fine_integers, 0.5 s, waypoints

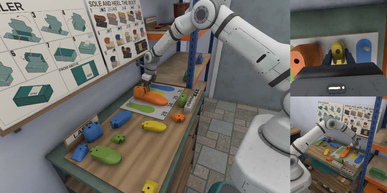R 757 -63 38, 24 6 -97, 25 -97 0, 39. Base. Camera 145 565 501, 61 -61 -51, -73 -68 -7
75711,-6338,3770,-30644,-3861,-3791,3916,0,0,0

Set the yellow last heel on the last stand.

75724,-6330,3638,-30644,-3858,-3799,4989,14,0,3
